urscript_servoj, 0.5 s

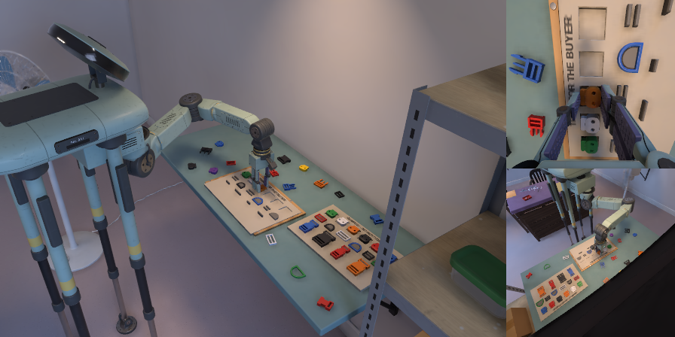R joints -24 98 84 111 80 93 11, 615 -248 29, 0 0 -100, -99 16 0, 34. Torso joints 556. Base. Camera -369 -1257 1042, 57 61 -55, 73 -68 0
servoj([-0.4111, 1.7130, 1.4585, 1.9334, 1.4014, 1.6246, 0.2004])
rq_move(184)
set_torso([0.556])
set_base([0.000, 0.000, 0.0000])

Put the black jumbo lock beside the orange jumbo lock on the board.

rq_move(152)
